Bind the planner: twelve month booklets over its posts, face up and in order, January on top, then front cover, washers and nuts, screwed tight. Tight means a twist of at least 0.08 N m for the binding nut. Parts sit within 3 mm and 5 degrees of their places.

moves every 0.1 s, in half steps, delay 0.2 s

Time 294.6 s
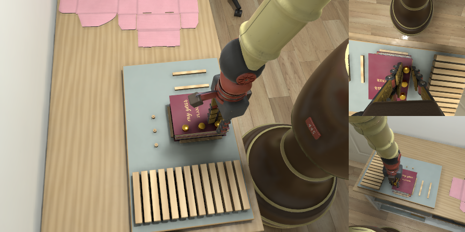C564 R532672325501600500528499404023e574506330

hold
R501498502500454500500
R503498501500408500500
R503496501501390502500
R503496501499388503500
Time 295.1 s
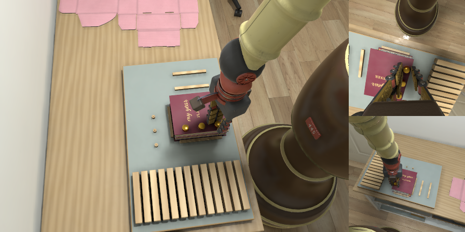C564 R532672325501600500558499419023e574507330

R503496501500388500500
R501498502500390500500
R501498502500390500500
R503498501500388500500
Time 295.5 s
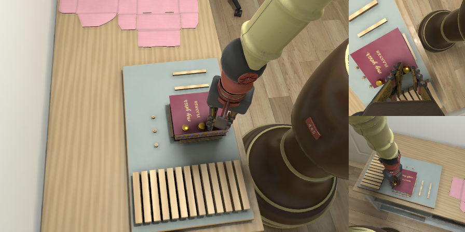C564 R532672325500600500598500478023e574506330

R503496501500388500500
R501496502500390500500
R501498502500390500500
R501498502500388500500
